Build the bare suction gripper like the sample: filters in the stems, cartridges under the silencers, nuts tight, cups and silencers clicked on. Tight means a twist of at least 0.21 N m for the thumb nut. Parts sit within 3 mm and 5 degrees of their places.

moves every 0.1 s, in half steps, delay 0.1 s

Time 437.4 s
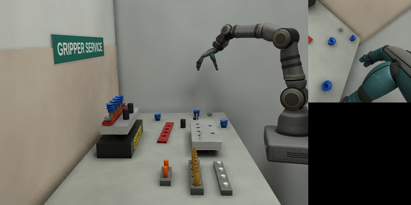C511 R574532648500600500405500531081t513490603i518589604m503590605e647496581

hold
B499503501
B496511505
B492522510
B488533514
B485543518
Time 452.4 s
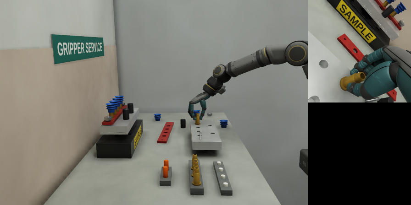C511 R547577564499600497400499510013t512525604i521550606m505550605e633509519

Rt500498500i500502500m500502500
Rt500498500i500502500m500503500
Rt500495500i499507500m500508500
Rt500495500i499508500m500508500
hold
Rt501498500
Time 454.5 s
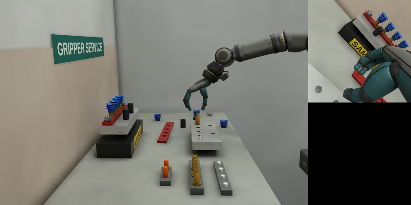C511 R540559523500600500400500510037t513515604i520564605m506564605e640499499

R479526379
R478528381
R480532381
R480536383
R480538385
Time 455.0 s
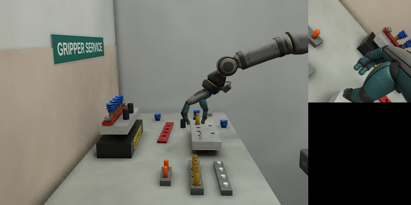C511 R535566495500600500400500510037t513515604i520564605m506564605e637500491

R480540391
R484538403
R487536419
R490532442
R494528460
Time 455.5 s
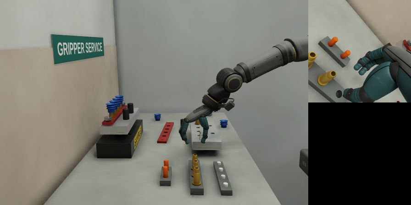C511 R532574472500600500400500510037t513515604i520564605m506564605e631504483

R497518480
hold
hold
hold
hold
hold
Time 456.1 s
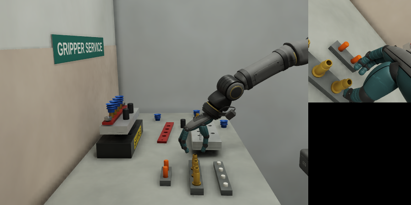C511 R531578468500600500400500510037t513515604i520564605m506564605e630505482

hold
R500500504
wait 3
R500512500t500503500i500498500m500498500
R500528500t500505500i500496500m500495500
R500540502t500505500
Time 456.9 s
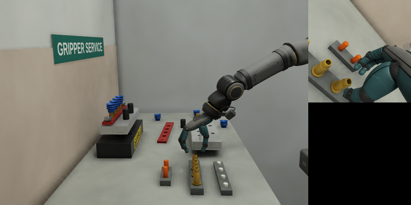C511 R531579469500600500400500510035t513516604i520563605m506563605e630505482

R500540502t500505500i500496500m500495500
R500530502t500504500i500496500m500495500
R500522502t500504500i500496500m500495500
Rt500504500i500496500m500495500
R500504502t500504500i500496500m500495500
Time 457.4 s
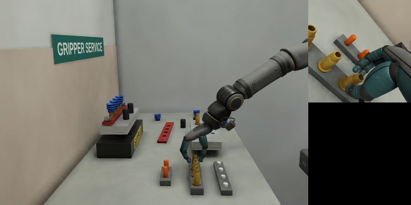C511 R531586469500600500400500510021t513522604i520557605m506555605e628507481

Rt500504500i500496500m500495500
Rt500504500i500496500m500495500
Rt500499500i500496500m500497500
Ri500496500m500501500
Rt500503499i500501500m499498499
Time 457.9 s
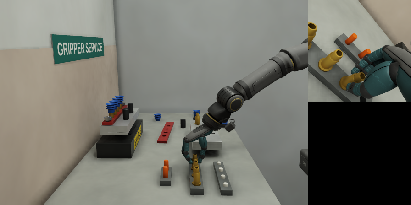C511 R531587469500600500400500510014t513524605i520551605m506550606e628507481

Rt500508498i500500499m499497499
Rt501511497i500499499m500495498
Rt501508498
Rt500508498i499496499
hold
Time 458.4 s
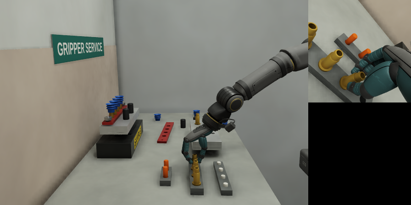C511 R531587469500600500400500510012t513527604i520552605m506550605e628507481

hold
R500484502
R500468502m499495498
R502446506t500509498
R503432514
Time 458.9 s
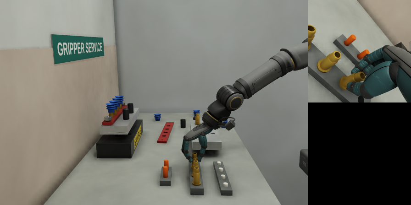C511 R531583469500600500400500510012t513526604i520552605m505550605e629506482

R507420536t500510497i500496499
R510420560t500511497i500495499m500494498
R515430589
R518442603t500510497
R522458613
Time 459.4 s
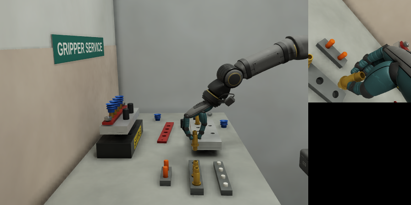C511 R533567481500600500400500510011t513527604i520551605m505550606e636501489

R522468617
R521478621
R521484621
R521492621
R521498621
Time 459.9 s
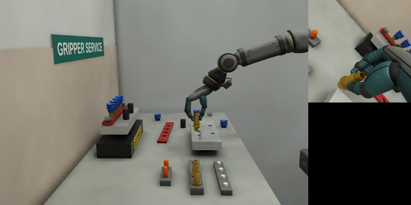C511 R538561508500600500400500509011t513527604i521551605m505550606e640499496

R521504621
R523508621
R522512617
R522516613
R518522599
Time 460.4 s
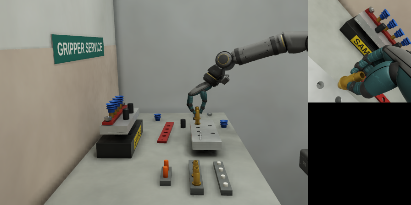C511 R543562535500600500400500509011t513527604i521551605m505550606e639501505

R515526583
R510528558
R507528536
R503518518
hold
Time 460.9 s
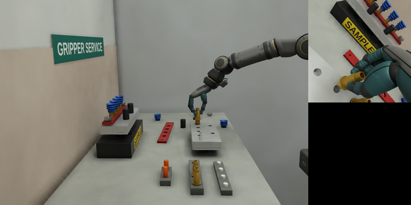C511 R546569550500600500400500509011t513527604i521551605m505550606e636504510

hold
hold
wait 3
R500498498
hold
hold
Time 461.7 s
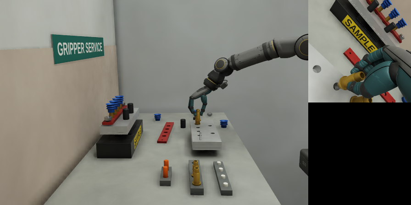C511 R546569551500600500400500510011t513527604i521551605m505550606e637503510

hold
R500500500
R500504502498500502500
R502508504498500504500
R502510504
R500510502
R500512500
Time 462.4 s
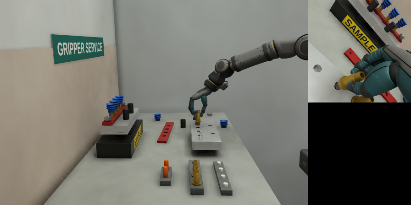C511 R546571551498600499400498510011t513527604i521551605m505550606e637504511

R500512500
R500512500t501510497i498495498m500493497
R500512500
R500512500
R500512500
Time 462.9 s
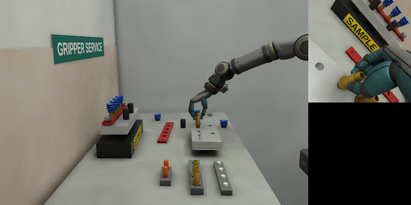C511 R546574551498600499400498510011t513527604i520551605m506549605e636504511

R500512500
R500512500
R500510500
R500510500
hold
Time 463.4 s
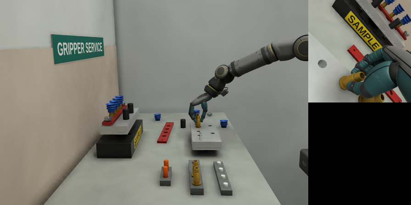C511 R546576551498600499400498510011t514527604i519551605m506549605e636504512

hold
R500502500
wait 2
Rt500505499i500498500m499497499
R500500500t500499500i500500501m500499500
Ri500501500m500501500
Rt500498500i500502500m501502500
Rt500498500i500502499m500503500
Rt500497500i500503500m500503500
Rt500494500i500507500m500510499
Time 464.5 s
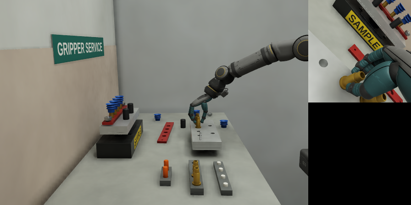C511 R546577551498600499400498510017t513523605i520554605m506553606e636505512

Ri500506500m500508499
hold
Rt499499500
R498496500t499498500i500502500m499501500
R498484500500500498500t499496500i500504500m499504500
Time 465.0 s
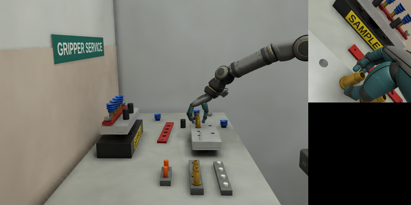C511 R546577551498600499400498510029t513518605i520560605m506561605e636505512

R498468498502500496500
R498446496t500497500
R498430490
R493424466
R488426438
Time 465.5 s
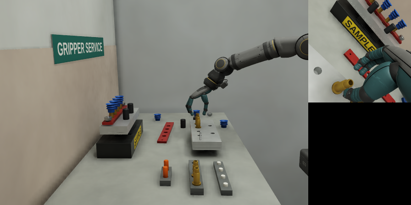C511 R546565548500600500400500510037t512515605i520564605m505564605e638502509

R482444407
R480466391
R480486383
R479500379
R479508379
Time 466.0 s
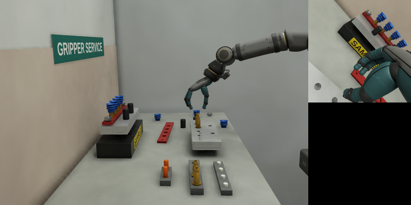C511 R542557524500600500400500510037t512515605i520564605m505564605e641499500

R479514379
R479518379
R479524379
R478528381
R478530383
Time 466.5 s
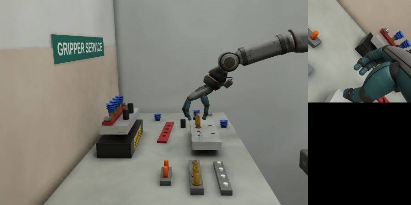C511 R537562496500600500400500510037t512515605i520564605m505564605e640499493

R480532383
R480536383
R480538387
R480540393
R484540405
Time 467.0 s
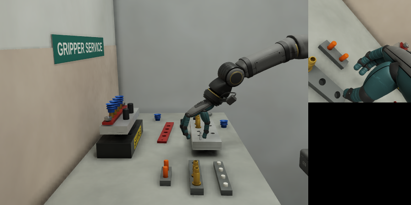C511 R532570470500600500400500510037t512515605i520564605m505564605e633503484

R487538419
R490532442
R493526462
R497518482
hold
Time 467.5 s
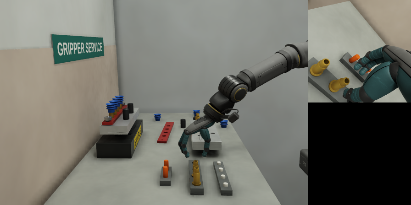C511 R530577456500600500400500510037t512515605i520564605m505564605e628507478

hold
hold
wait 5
R500512504t500506500i500495500m500496500
R500528504
R500540504t500506499m500496500
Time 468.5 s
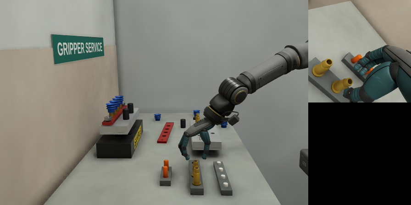C511 R530580456500600500400500510030t513518605i520561605m505562605e628508477

R500540502t500505499i500496500m500496500
R500530502t500504500i500496500m500496500
R500522502i500496500m500496500
Rt500503500i500496500m500496500
Rt500504500i500496500m500496500
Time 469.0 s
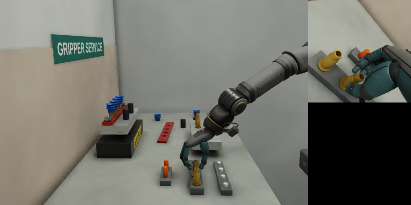C511 R530587456500600500400500510019t513524604i520555605m505556605e626510476

Rt500504500i500496500m500496500
Rt500499500i500495500m500496500
Ri500499500m500496500
Rm500496500
Ri500501500m500496500
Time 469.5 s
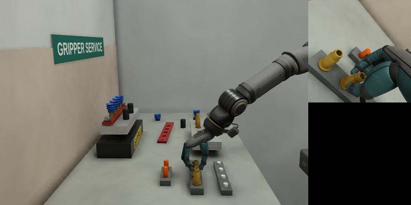C511 R530587456500600500400500510015t513524604i520552605m505550605e626510476

Rm500498500
Rt500505499i500497499m500499499
Rt500506499
hold
Rm500498499
Rt501506499i499497500m500497499
Rt501507498i499496499
hold
R500498502t501507498m500496498
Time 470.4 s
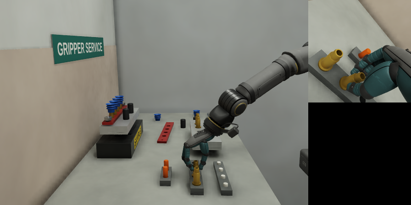C511 R530587456500600500400500510012t513526604i520550605m505549605e626510476

R500484502i499496499m500496499
R500468502
R500446506
R501430514
R507418536t500508498i500495498m500496498
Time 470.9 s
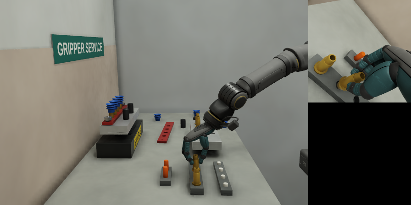C511 R530579457500600500400500510012t513526604i520551605m505549605e628507478

R512416560t500509498i499494498
R517426587t501511497m500495498
R518438603
R520452613
R522462617
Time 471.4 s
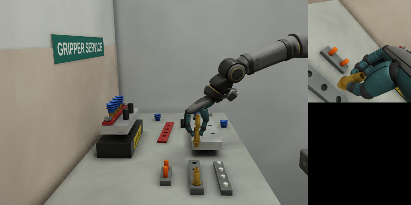C511 R533563476500600500400500510011t513526604i520550605m505549605e636501487

R524474619
R523480621
R521488623
R521494623
R521502623
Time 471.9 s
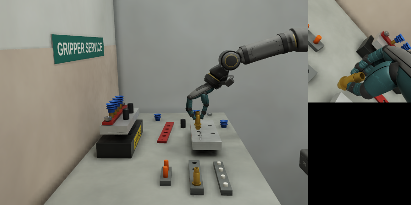C511 R538559504500600500400500509011t513526604i520550605m505549605e642499495

R523508621
R521514619
R522522613
R518528599
R515534579
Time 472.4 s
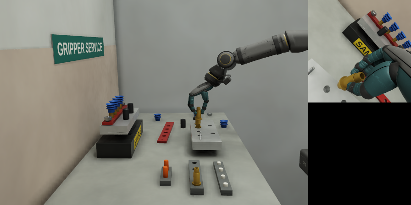C511 R543563530500600500400500510011t513526604i520550605m505549605e641500502

R510536552
R505534530
R501524514
hold
hold
